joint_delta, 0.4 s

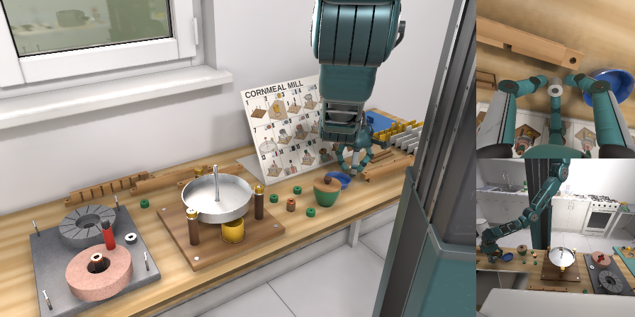R joints 95 38 47 -37 -66 -112, -31 -523 -2, 0 0 -100, 90 44 0, 35, tips 0 -26 152, 22 13 152, -22 13 152. Torso joints 700. Base. Camera 140 552 633, 16 -85 -50, -98 -18 -2

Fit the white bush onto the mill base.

R500500500500500500486t500507500i493496500m507496500 B500500500
